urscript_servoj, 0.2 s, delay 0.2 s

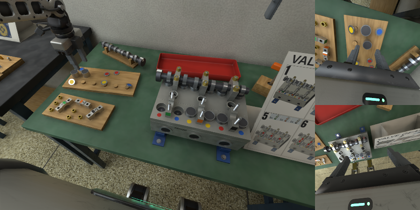R joints 128 33 -108 82 -60 98 -134, 468 -178 350, 0 0 -100, 0 -100 0, 110. L joints 99 54 -120 60 -74 73 -88, 517 461 86, 0 0 -100, 100 0 0, 46. Torso joints 377. Base. Head 14 53. Camera 111 18 462, 58 15 -80, 25 -97 0
servoj([2.2334, 0.5798, -1.8862, 1.4284, -1.0427, 1.7189, -2.3419]) # right
rq_move(0) # right
servoj([1.7273, 0.9435, -2.0880, 1.0486, -1.2889, 1.2824, -1.5328]) # left
rq_move(148) # left
set_torso([0.377])
set_base([0.000, 0.000, 0.0000])
set_head([0.2524, 0.9314])

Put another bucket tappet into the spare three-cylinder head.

servoj([1.6806, 0.9326, -2.0845, 1.0320, -1.2869, 1.2428, -1.5371]) # left
set_base([0.000, 0.000, 0.0003])
